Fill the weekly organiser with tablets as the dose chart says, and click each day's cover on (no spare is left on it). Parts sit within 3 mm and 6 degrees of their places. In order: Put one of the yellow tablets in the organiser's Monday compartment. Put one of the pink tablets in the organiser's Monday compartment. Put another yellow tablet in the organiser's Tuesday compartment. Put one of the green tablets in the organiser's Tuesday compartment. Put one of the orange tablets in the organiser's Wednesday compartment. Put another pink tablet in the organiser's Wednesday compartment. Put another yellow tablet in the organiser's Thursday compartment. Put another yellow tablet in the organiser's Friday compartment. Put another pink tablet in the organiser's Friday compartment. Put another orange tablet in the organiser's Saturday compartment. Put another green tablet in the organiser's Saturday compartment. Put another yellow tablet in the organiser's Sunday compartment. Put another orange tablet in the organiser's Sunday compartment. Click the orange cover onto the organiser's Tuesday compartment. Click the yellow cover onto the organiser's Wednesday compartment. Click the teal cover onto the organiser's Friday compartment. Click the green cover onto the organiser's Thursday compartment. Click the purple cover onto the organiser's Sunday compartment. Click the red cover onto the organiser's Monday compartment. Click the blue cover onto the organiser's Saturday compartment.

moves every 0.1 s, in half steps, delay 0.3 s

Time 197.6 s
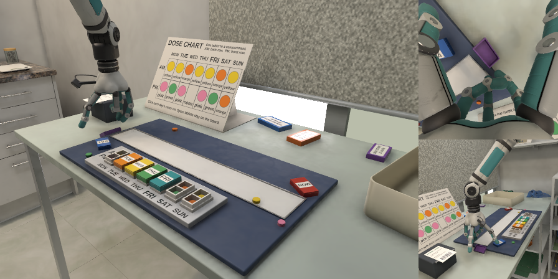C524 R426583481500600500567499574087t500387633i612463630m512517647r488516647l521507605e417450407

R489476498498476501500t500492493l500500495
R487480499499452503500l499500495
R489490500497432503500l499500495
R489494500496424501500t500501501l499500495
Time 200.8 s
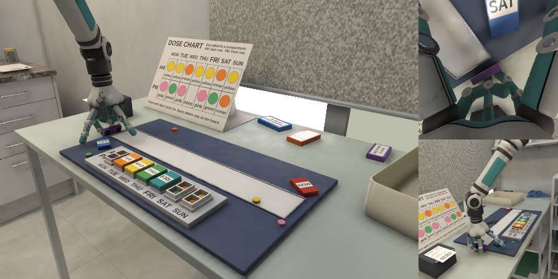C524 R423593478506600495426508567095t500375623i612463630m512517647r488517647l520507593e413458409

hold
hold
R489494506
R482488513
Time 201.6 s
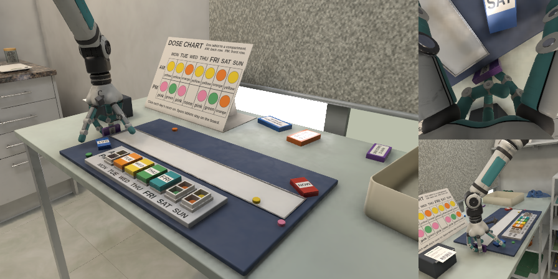C524 R421591480506600495426508567094t500375623i612463630m512516647r488517647l520507593e412457409

R515472484
R523482476
R528490472
R528496472
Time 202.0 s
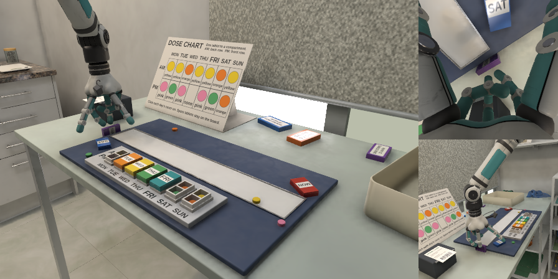C524 R422584478506600495426508567094t500375623i612463630m512516647r488517647l520507593e413450407

R526504473
R523510476
R513518484
R504522494
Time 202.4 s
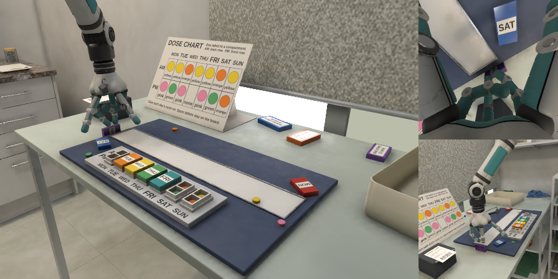C524 R428583473506600495426508567094t500375623i612463630m512516647r488517647l520507593e416447405

R501514497
R499502498
hold
hold
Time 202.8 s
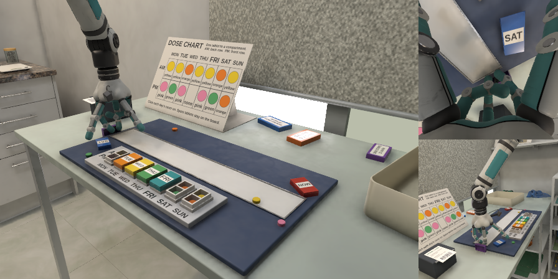C524 R430587471506600495426508567094t500375623i612463630m512516647r488517647l520507593e417449406

hold
Rt500518516m503505500r496505500l497499511
Rt500528521l495498513
Rt500524517l495498513
Rt500514508l496499510
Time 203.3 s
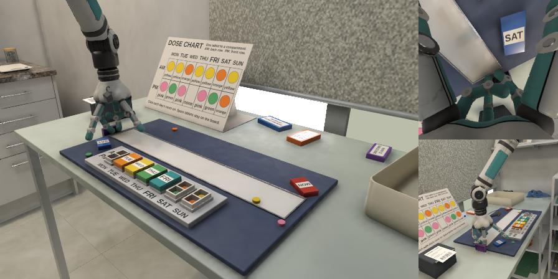C524 R430587471506600495426508567094t500376623i612463630m512516647r488517647l520507593e417449406

Rt500512505m501501500l498499508
Rt500512504l498500506
Rt500511503l499500506
Rt500510501l499500506
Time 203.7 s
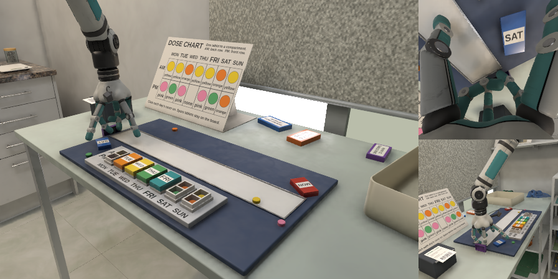C524 R430587471506600495426508567083t500403644i612463630m515521647r484521647l515505609e417449406

Rt500510501l499499505
Rt500511500l499499505
Rt500512500l498499505
Rt500511499l498500505
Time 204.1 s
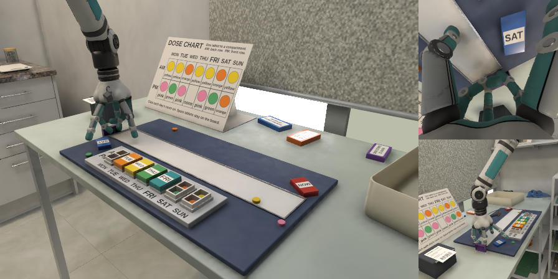C524 R430587471506600495426508567074t500418648i612463630m515521647r484522647l513505617e417449406

Rl498500505
R493498503l498500505
R486496509l498499505
R483496511l498499505
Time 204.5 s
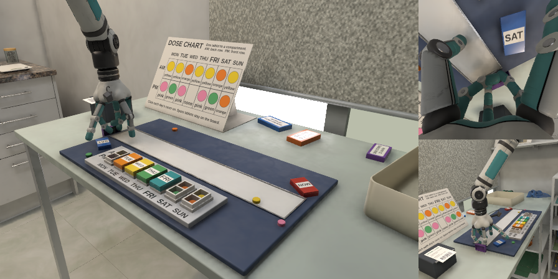C524 R430587471506600495426508567064t500433647i612463630m515521647r484522647l511504622e417449406

R483496513l498499505
R483496513l498499505
R485494510l498499504
R489488506
